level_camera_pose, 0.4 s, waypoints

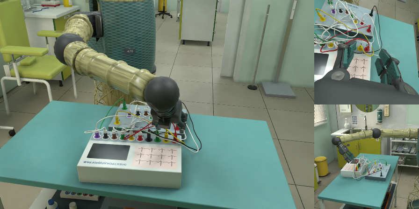R 52 481 755, 15 77 63, 97 0 -23, 64. Camera 664, 1 48 88, 100 -2 0
R513620439515577563597500477064

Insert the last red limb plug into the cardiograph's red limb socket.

R507611430516582555596500472112
